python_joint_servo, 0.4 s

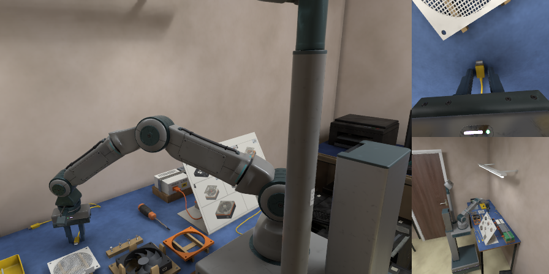R joints -32 61 10 64 -19 53 -106, 611 388 13, 12 -5 -99, 44 90 0, 29. Torso joints 558. Base. Camera -327 590 612, 73 -62 -28, -66 -75 -3
arm.servo_j([-0.567, 1.065, 0.167, 1.113, -0.324, 0.931, -1.856])
arm.gripper.move(0.029)
torso.move(0.558)
base.move(0.000, 0.000, 0.000)

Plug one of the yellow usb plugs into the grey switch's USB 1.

arm.servo_j([-0.567, 1.069, 0.166, 1.111, -0.324, 0.929, -1.856])
arm.gripper.move(0.000)
